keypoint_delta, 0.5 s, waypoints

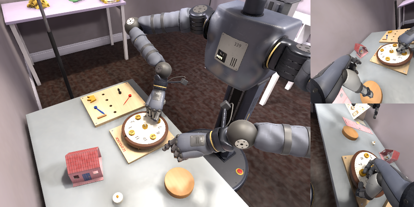R 24 691 649, -1 100 -3, -31 -3 -95, 16, tips 17 24 106, 18 67 104, 6 44 74, -10 40 66, -22 38 59. L 93 570 391, -15 96 23, 99 16 -4, 65, tips 15 7 124, 15 -102 125, 6 -44 74, -10 -40 66, -22 -39 59. Base. Camera 726, 1 68 74, 100 -1 0

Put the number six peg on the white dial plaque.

R486486506505499526497501490t499492500i496521507m499500500r500500500l501500500 L498500499506501500497500501t500500500i500500500m500500500r500500500l500500500 B500500500
